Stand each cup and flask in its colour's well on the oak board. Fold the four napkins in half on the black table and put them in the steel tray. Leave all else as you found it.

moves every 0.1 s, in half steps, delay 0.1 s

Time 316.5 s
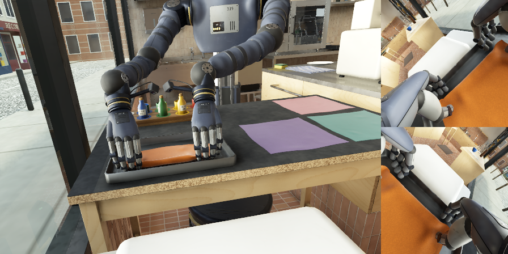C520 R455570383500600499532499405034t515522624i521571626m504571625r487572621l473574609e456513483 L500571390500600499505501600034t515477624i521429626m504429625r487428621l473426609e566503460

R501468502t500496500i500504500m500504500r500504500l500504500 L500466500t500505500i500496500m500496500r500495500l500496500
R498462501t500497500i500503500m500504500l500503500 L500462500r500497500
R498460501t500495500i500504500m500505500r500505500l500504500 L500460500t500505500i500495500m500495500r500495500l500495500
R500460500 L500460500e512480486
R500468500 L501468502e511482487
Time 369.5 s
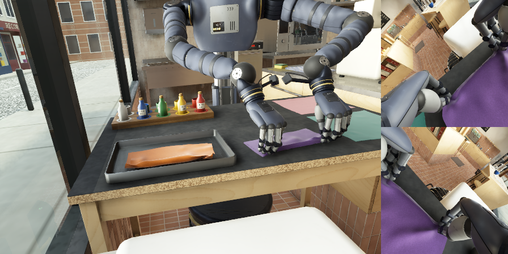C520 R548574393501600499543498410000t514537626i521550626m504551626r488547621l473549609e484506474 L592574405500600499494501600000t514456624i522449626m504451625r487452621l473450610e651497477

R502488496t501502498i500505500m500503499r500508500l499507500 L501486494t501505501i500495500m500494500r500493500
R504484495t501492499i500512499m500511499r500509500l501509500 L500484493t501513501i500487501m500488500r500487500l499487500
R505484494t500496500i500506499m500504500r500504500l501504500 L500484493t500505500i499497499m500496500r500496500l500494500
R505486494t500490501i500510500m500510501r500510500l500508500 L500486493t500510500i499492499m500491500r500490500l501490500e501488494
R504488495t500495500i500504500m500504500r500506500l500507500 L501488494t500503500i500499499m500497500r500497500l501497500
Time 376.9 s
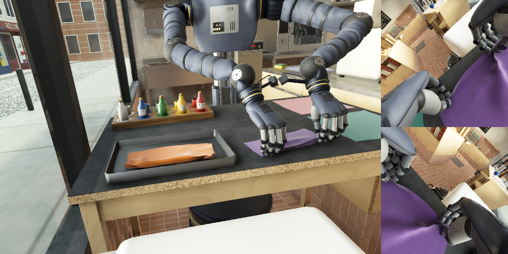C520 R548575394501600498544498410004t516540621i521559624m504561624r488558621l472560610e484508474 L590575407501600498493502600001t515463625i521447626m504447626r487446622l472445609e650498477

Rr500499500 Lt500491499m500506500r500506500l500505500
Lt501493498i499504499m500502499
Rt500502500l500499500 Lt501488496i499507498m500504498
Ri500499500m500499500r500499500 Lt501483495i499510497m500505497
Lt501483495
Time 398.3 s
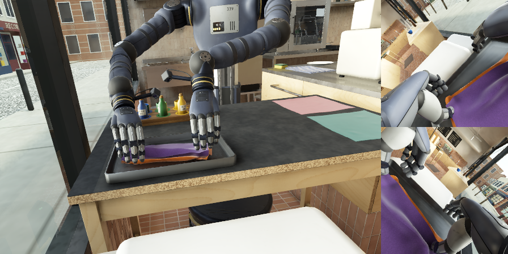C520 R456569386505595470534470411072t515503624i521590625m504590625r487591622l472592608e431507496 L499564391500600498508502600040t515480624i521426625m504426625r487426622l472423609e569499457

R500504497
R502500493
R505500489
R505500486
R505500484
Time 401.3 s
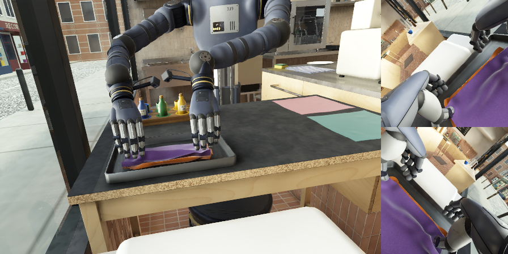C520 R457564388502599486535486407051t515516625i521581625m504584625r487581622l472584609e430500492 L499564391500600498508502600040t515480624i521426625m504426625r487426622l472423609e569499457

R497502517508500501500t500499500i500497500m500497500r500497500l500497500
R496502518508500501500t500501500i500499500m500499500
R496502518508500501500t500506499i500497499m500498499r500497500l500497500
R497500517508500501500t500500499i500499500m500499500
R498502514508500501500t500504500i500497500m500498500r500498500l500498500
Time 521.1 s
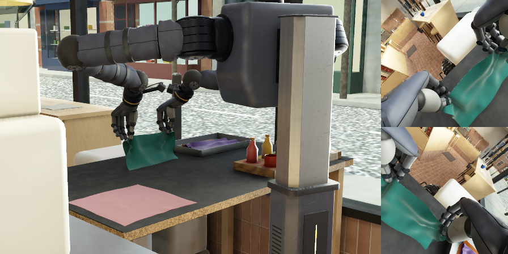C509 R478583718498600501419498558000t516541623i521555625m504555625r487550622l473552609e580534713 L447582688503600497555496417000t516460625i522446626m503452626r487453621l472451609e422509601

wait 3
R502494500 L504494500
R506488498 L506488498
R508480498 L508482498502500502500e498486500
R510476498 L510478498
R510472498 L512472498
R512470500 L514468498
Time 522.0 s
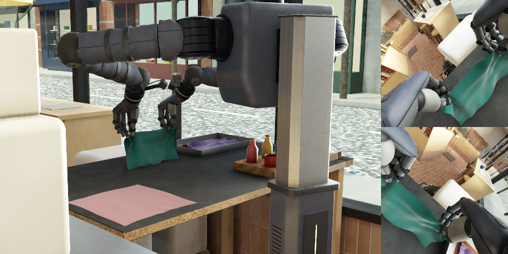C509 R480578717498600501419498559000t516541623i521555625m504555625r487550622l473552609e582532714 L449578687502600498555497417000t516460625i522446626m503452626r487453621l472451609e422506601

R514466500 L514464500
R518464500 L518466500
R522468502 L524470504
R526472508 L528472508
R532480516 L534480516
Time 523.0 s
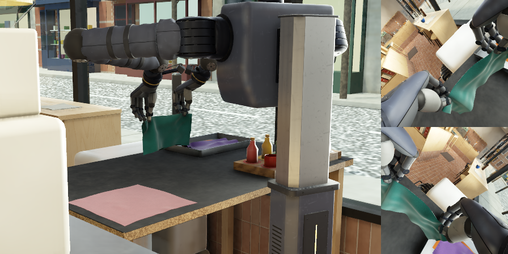C509 R496566725498600501419498559000t516541623i521555625m504555625r487550622l473552609e599526719 L466567695502600498555497417000t516460625i522446626m503452626r487453621l472451609e425504617

R552496534 L552496532e526500560
R552496532 L552496532e528494560
R552496532 L550496534
R550496532 L552496534
R550496534 L550496532
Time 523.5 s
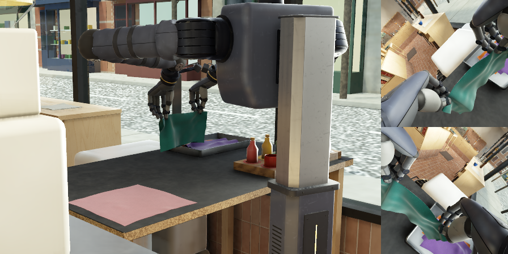C509 R511565734498600501419498558000t516541623i521555625m504555625r487550622l473552609e614524720 L480566704502600498555497417000t516460625i522446626m503452626r487453621l472451609e433504633

R550498532 L550498530
R546498530e544486494 L546498530
R542498528e538484494 L542498530
R540498528 L540500528
R538500530 L538500528
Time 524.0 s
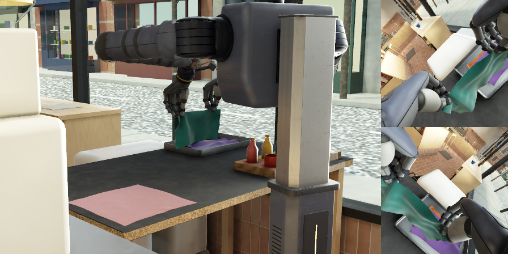C509 R524565743498600501419498558000t516541623i521555625m504555625r487550622l473552609e625521718 L493565713502600498555497417000t516460625i522446626m503452626r487453621l472451609e443505646

R538502530 L538500528
R538502530 L538502528
R538502530 L538502530500498500500e536498532
R538502530 L538500530
R538502528 L538500528
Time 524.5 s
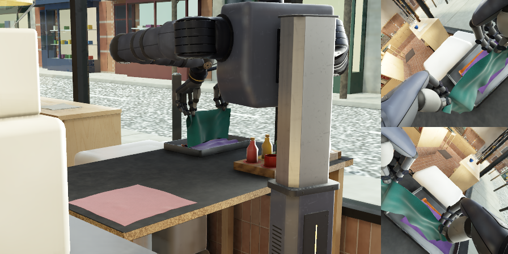C509 R534565751498600501419498558000t516541623i521555625m504555625r487550622l473552609e633520716 L504566721502600497556497417000t516460625i522446626m503452626r487453621l472451609e453506655

R536502528 L536502526
R532500526 L532502526
R528500524 L530502524
R526502520 L526502520
R522504518 L520504516
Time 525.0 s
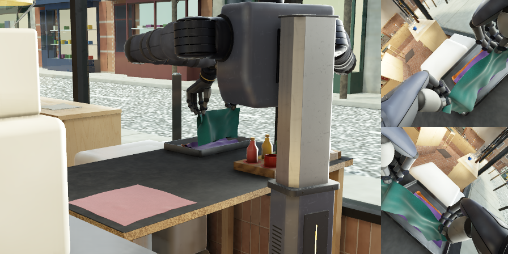C509 R543566759498600501419498559000t516541623i521555625m504555625r487550622l473552609e638518714 L513566729502600497556496417000t516460625i522446626m503452626r487453621l472451609e462508661

R518506516502498500500 L516506514
R516506512 L516506512e522498512
R516508512500500500500 L516508512
R514510514 L516508514
R514510512 L514510512
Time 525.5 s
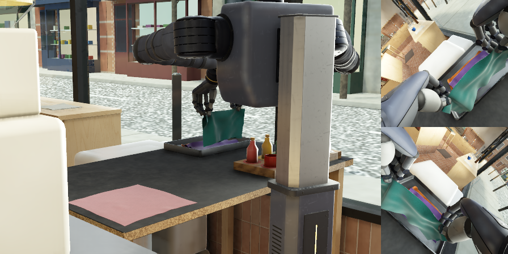C509 R548568763498600502419498558000t516541623i521555625m504555625r487550622l473552609e640518713 L518568733502600497556497417000t516460625i522446626m503452626r487453621l472451609e468508664

R514510512 L514508512
R514508512 L512508512
R512508510 L512508510
R510506508 L510508508
R508504506 L506504508e506512500
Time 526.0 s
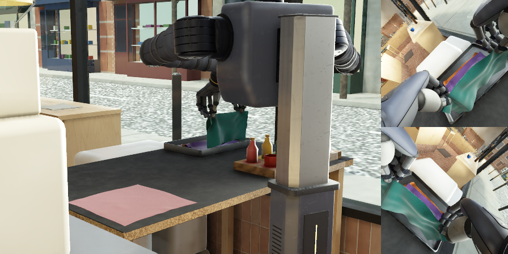C509 R552570766498600502418498558000t516541623i521555625m504555625r487550622l473552609e642519712 L521571736502600497556496417000t516460625i522446626m503452626r487453621l472451609e472510665

R504502504e500496502 L504502504
Re500494502
hold
hold
hold
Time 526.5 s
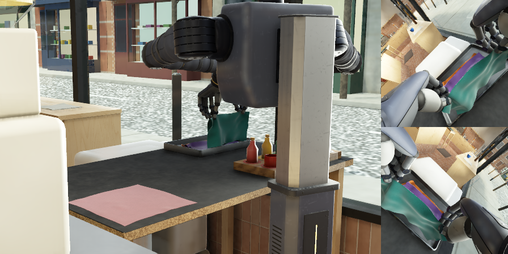C509 R552571767498600502418498558000t516541623i521555625m504555625r487550622l473552609e642518712 L522571737502600497556497417000t516460625i522446626m503452626r487453621l472451609e473512666

hold
hold
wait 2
R494500504 L496498504
R490500508 L490498510
R488500512 L488500512
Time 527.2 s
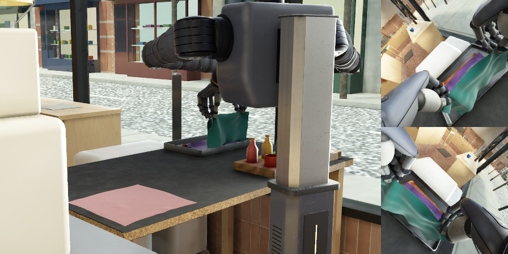C509 R551571768498600502418498558000t516541623i521555625m504555625r487550622l473552609e640519713 L521571738502600497556497417000t516460625i522446626m503452626r487453621l472451609e473511666

R488504514 L488502512
R490508510 L490508510
R494514508 L492514508
R496518504 L496518504502500500500
R496520504 L496520504e502524496
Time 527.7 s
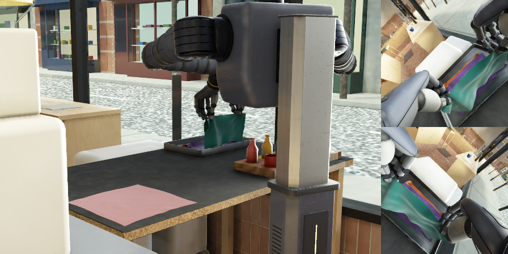C509 R549574771498600501418498558000t516541623i521555625m504555625r487550622l473552609e637520714 L519574740502600498556497417000t516460625i522446626m503452626r487453621l472451609e473513665

R494522504 L494520506e502528494
R492522506 L492522506e504524496
R490520510 L490522508
R488520510 L488520512
R488522510 L488520512
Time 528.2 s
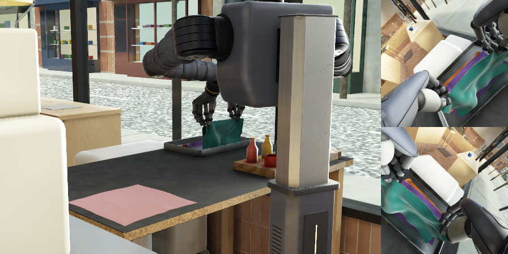C509 R547580773498600501418498558000t516541623i521555625m504555625r487550622l473552609e633523714 L516580743502600498556497417000t516460625i522446626m503452626r487453621l472451609e474519664

R488522512 L488520512
R488520514 L486520512
R484520514 L484520514
R484520514 L484522516
R484520514 L484522516
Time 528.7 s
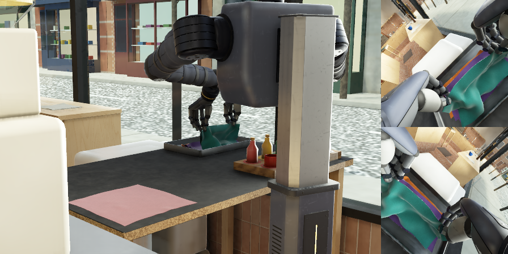C509 R543586777498600501418498558000t516541623i521555625m504555625r487550622l473552609e627526716 L512586747502600498556497417000t516460625i522446626m503452626r487453621l472451609e475522664

R484522516 L484520514
R484522516 L486520514e510524496
R484520516 L484520516e512526496
R484520514 L484522514
R484522514 L484520516
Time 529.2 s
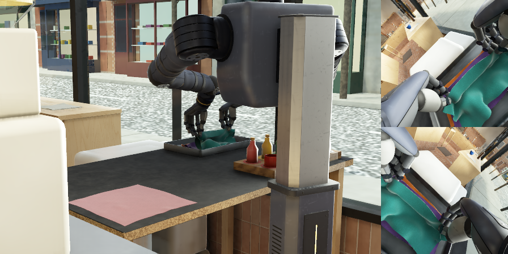C509 R538592781498600501418498558000t516541623i521555625m504555625r487550622l473552609e619529717 L508592751502600498556497417000t516460625i522446626m503452626r487453621l472451609e478526664

R484522516 L484522516
R484520516 L484520516
R484518514 L486518514
R486514512 L486514512
R488510510 L488510510
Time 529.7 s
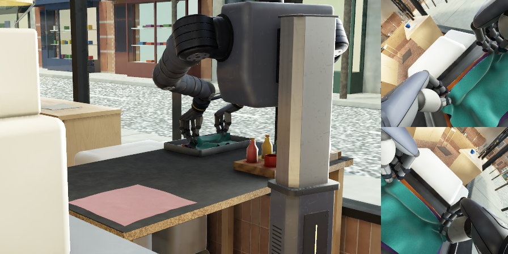C509 R534597785498600501418498558000t516541623i521555625m504555625r487550622l473552609e610531717 L503597755502600498556497417000t516460625i522446626m503452626r487453621l472451609e482528664

R488508510 L490508510
R488506510 L488506510
R490506512 L486506512
R488506514 L488506512
R486506512 L490506512
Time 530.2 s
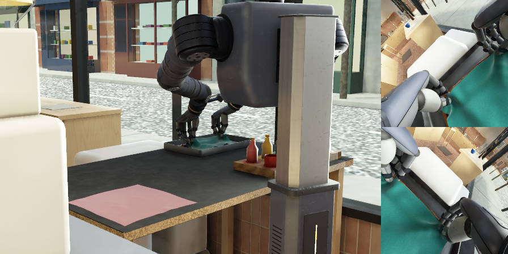C509 R531599788498600501418498558000t516541623i521555625m504555625r487550622l473552609e602532717 L500599758502600498556497417000t516460625i522446626m503452626r487453621l472451609e486529665

R488504510 L488504512
R490504510 L490504508
R492504508 L492504506
L494502504
hold
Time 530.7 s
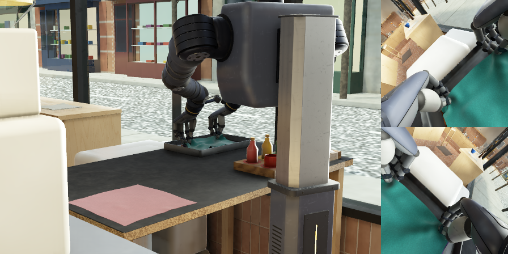C509 R528600790498600502418498558000t516541623i521555625m504555625r487550622l473552609e596532717 L498600760502600498556497417000t516460625i522446626m503452626r487453621l472451609e489529666

hold
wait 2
Rt500505499i500496499m500498499 Lt500487496i499508497m501503498r500499500l500499500
Rt499502500i500498500m500500499r500503500l500503500 Lt500494497i499503498m501499498r500495501l499495500
Rt499497501i500501500m500502500r500506500l500506500 Lt499501499i499498499m501493499r500491500l500493500
Rt499496501i500502500r500507500 Lt499504499i499497499m500492499r500492500l500492500
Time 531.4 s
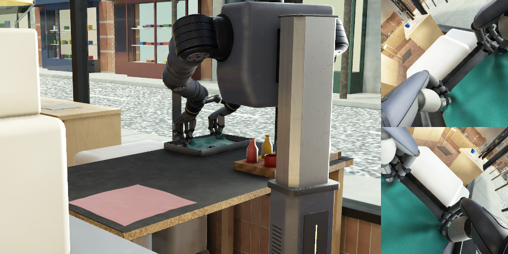C509 R528600790498600502418497558000t516540624i521555625m504556625r487553622l473555609e596532717 L498600760502600498556497417000t515459625i521445626m504449625r487448622l472447609e489529666

Rt499496501i500503500l500505500 Lt499505500m500493500r500494500l500494500
Ri500502500 Li500498500m500497500l500496500
Lt500501500
hold
Rt500497500i500503500m500503500r500503500l500503500 L502500498t500502500i500497500m500498500r500497500l500497500
hold
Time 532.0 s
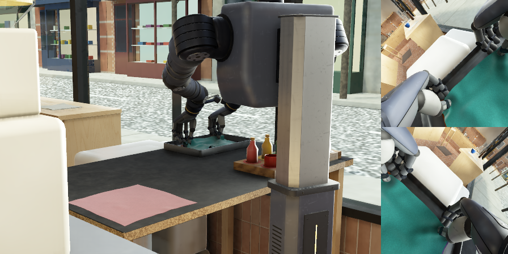C509 R528600790498600502418498558006t515536625i521558625m504557625r487558622l473560609e596532717 L498600760502600498556497417006t515464624i521443625m504442625r487442622l472440609e489529666

R502500498l500502500
hold
R500500500t500497500i500503500m500503500r500503500l500503500 Lt501504500i500497500m500497500r500497500l500497500
hold
Rl500502500
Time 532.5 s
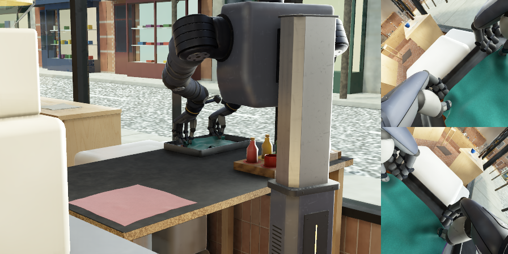C509 R529600790498600502418498558014t515532625i521562625m504561625r487562622l473564609e597532717 L498600760502600498556497417014t515468625i521438625m504439625r487438622l472436609e489529665

Lt500501500
Rt500497500i500503500m500503500r500503500l500503500 Lt500503500i500497500m500497500r500497500l501497500
hold
Ll500498500
hold
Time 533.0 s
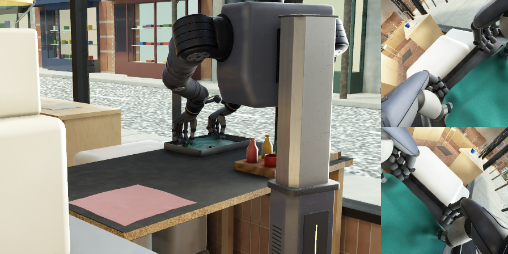C509 R528600790498600502418498558022t515528625i521566625m504565625r487566622l472568609e597532717 L498600760502600498556497417022t515472624i521434625m504435625r487434622l472432609e489529665

Rt500497500i500503500m500503500r500503500l500503500 Lt500503500i500497500m500497500r500497500l500497500
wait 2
Lm500499500
R500498500t501497500i500502500m500503500r500503500l500503500 L498498502t500503500i500497500m500497500r500497500l500497500
R500494500 L498494500
R500486500t500495500i500504500m500505500r500504500l500504500 L500486500t500505500i500496500m500495500r500496500l500495500
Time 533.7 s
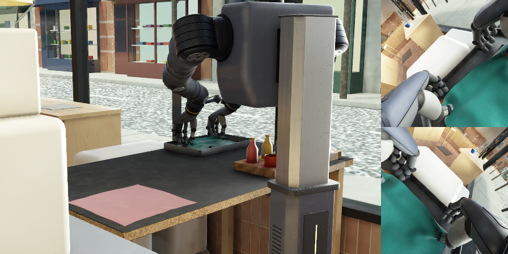C509 R528600790498600502418498558030t515525625i521570625m504569625r487570622l472572609e597532717 L498600760502600498556497417031t515476624i521430625m504430625r487430622l473428609e489528666

R500480500l500503500 L500480500t500503500m500497500l500497500
R500472500t500495500i500505500m500505500r500504500l500504500 L500472498t500505500i500496500m500495500r500495500l500496500
R500464500l500503500 L500464498m500497500l500497500
R500460500t500495500i500505500m500504500r500505500l500505500e516476512 L500460500t500505500i500495500m500495500r500495500l500495500
R500458500m500503500 L500460500m500497500
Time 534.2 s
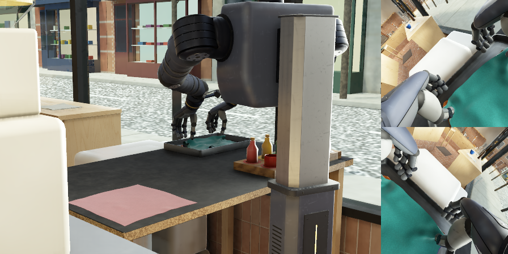C509 R528593791498600502418497558042t515518625i521576625m504576625r487576622l472578609e601528719 L498593760502600498556497417042t515482624i521425625m504424625r487424622l473422609e484525666

R500464500 L500464498
R500472498 L500472500e488480502
R500482500 L500482500
hold
hold
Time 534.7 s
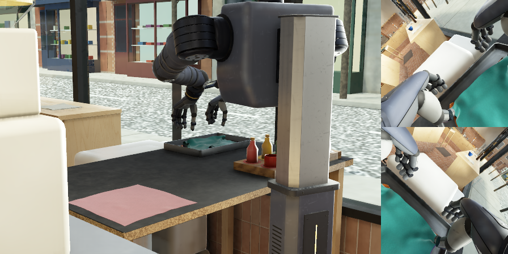C509 R528585791498600502419497558048t515515625i521578625m504578625r487579622l472581609e603525720 L498585760502600498556497417048t515485624i521422625m504422625r487421622l472419609e481522666

R500500498
L500500500
hold
R498498496 L498498496
R492498488 L492496488
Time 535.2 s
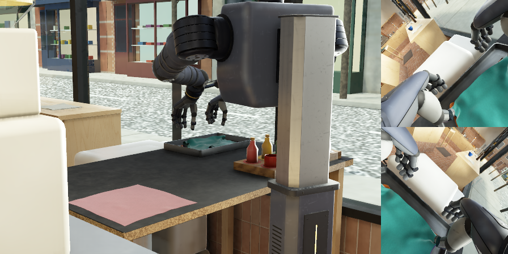C509 R528585790498600502418497558048t515515625i521578625m504578625r487579622l472581609e603525720 L498585760502600498556497417048t515485624i521422625m504422625r487421622l472419609e481522666

R486494478500502500500 L482494480500502500500
R480492466 L472492470
R472488456500504500500 L466490458500504500500
R466486446 L460488448500504500500
R462484440500504500500 L456486442500504500500
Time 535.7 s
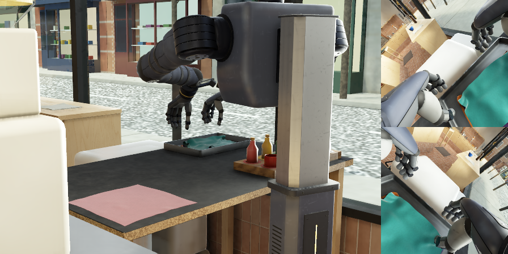C509 R522583780498600502420498560048t515515625i521578625m504578625r487579622l472581609e607525720 L490583751502600499554498416048t515485624i521422625m504422625r487421622l472419609e465522659

R460484438500504502500 L452486440500506500500e422490454
R460486436500504502500 L452488440500506500500e428488452
R460488434500504500500 L452488440500506500500e434488450
R458490432500504500500 L450492438500506502500
R454494428500506500500 L446496434500506502500
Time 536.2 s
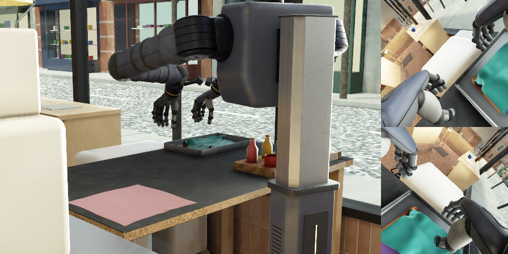C509 R511579762497600503423496563048t515515625i521578625m504578625r487579622l472581609e607525719 L477579734501600500549500413048t515485624i521422625m504422625r487421622l472419609e445519644

R454498426500506500500e476508498 L444500430500506500500
R452500426500504500500e470508498 L444500430500504500500
R452500424500504500500e466512496 L444502430500504500500
R454502424500506500500e462514494 L446502432500506500500
R454502426500506500500 L444500430500506502500
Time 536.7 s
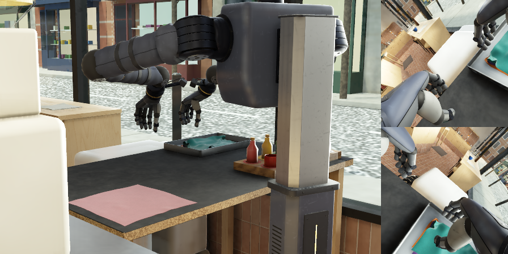C509 R498579741497600503426496567048t515515625i521578625m504578625r487579622l472581609e598529718 L462579714500600501545501411048t515485624i521422625m504422625r487421622l472419609e430518624

R452502426500504500500 L444500430502506502500
R452500424500504500500 L444500430502506500500
R454500424500506500500 L444502430500506500500e474478414
R454500426500506500500 L444502432500506502500
R454502426502504500500 L446500432502506502500
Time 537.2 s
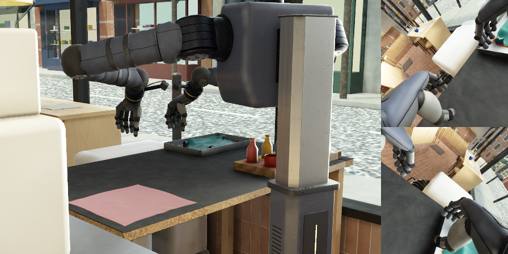C509 R485579720497600503430496571048t515515625i521578625m504578625r487579622l472581609e584533714 L446579695498600502539503408048t515485624i521422625m504422625r487421622l472419609e423514600

R454502426502504500500e440508478 L446502430500506500500
R452500424500506500500e438506474 L444500430500506500500
R452500426500506500500e436508468 L444500430502506500500
R454502426500504500500e438510464 L444502430502504500500
R456500428500504500500e440496468 L448502434502504502500
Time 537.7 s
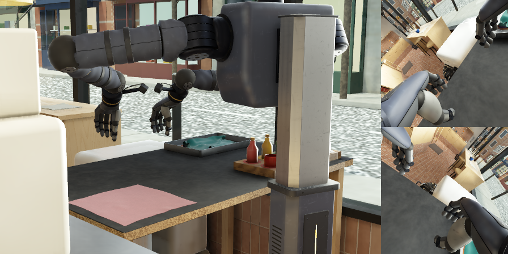C509 R472580700497600504433495574048t515515625i521578625m504578625r487579622l472581609e567536706 L431580675498600504534505406048t515485624i521422625m504422625r487421622l472419609e422508576

R460500436502506500500e442480474 L454500440500506502500
R466500446e450484476 L460500450500504500500
R474500456500502502500e464496476 L466500460500502500500
R480500468 L474500470500502500500
R488500478500502500500 L484500480500502500500
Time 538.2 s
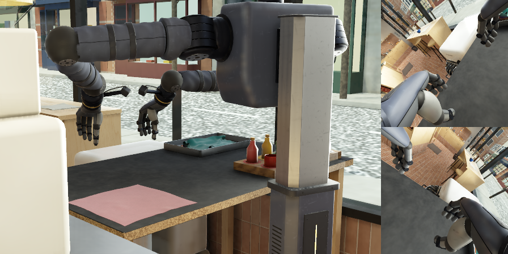C509 R463580686497600505436494576048t515515625i521578625m504578625r487579622l472581609e555533699 L420580662497600505531506405048t515485624i521422625m504422625r487421622l472419609e425503562

R494500488 L492500488
L496500494
hold
hold
hold
R500500500 B493500504
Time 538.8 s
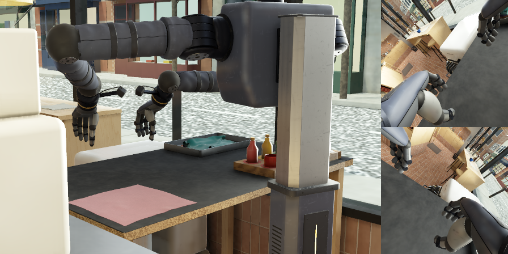C509 R462580684497600505436494577048t515515625i521578625m504578625r487579622l472581609e553533697 L419580660497600505531505405048t515485624i521422625m504422625r487421622l472419609e426502561

B482500512
B469499521
B458499529
R504494488 L504494488 B449498534
B443498538
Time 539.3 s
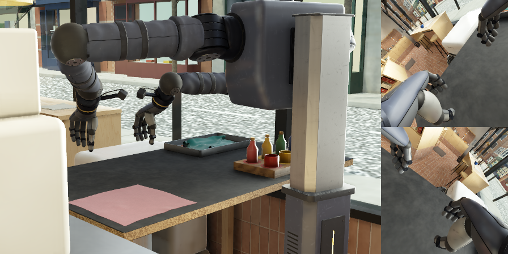C509 R464580659497600505430494571048t515515625i521578625m504578625r487579622l472581609e554533680 L423580632497600505539505408048t515485624i521422625m504422625r487421622l472419609e439502533

B440498540
B439498540
B440498540
B444498537
B452498532
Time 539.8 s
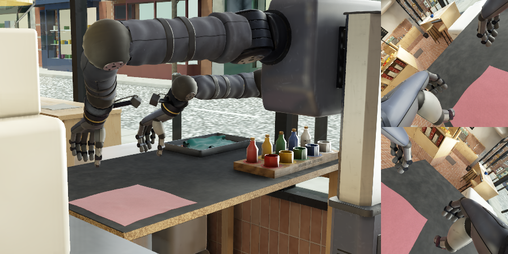C509 R474580615496600505420494559048t515515625i521578625m504578625r487579622l472581609e559533650 L438580582496600504552506415048t515485624i521422625m504422625r487421622l472419609e468502487

B462499525
B473499516
R496504510 L496504510 B485500508
hold
L498502506
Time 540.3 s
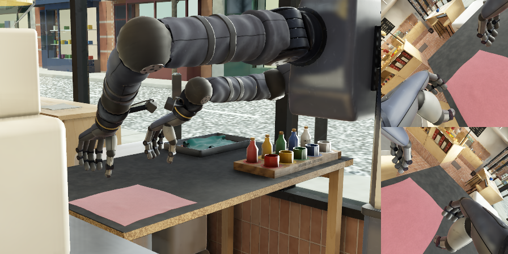C509 R480580599495600505417494555048t515515625i521578625m504578625r487579622l472581609e563533639 L446580564496600504557506418048t515485624i521422625m504422625r487421622l472419609e481502471

hold
hold
hold
hold
hold
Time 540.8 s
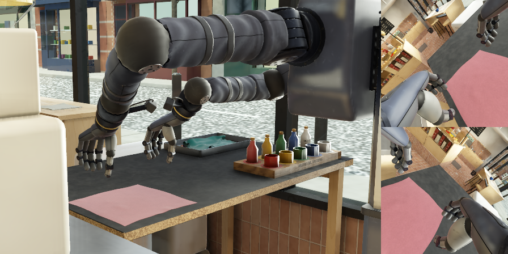C509 R479580600495600504417494555048t515515625i521578625m504578625r487579622l472581609e563533639 L445580564496600504557506418048t515485624i521422625m504422625r487421622l472419609e481502471

hold
hold
hold
R502506500 L502506500
R500514500 L502514500
